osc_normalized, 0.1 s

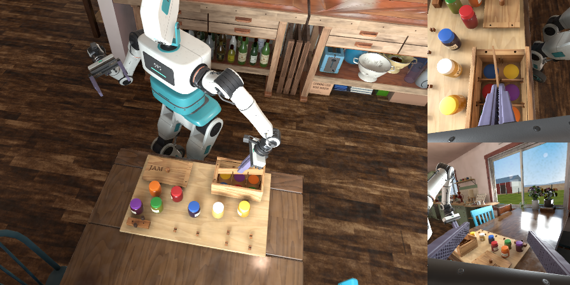R 337 -89 376, 31 95 -7, 92 -31 -25, 128. L 168 533 140, 27 -31 -91, -76 -65 0, 3. Base. Camera 849 941 1325, -47 -40 -79, -67 75 2

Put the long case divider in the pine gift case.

[0.000, 0.000, 0.000, 0.000, 0.000, 0.000, -1.00, 0.001, 0.001, -0.048, -0.004, 0.001, -0.029, 1.00, 0.000, 0.000, 0.000]
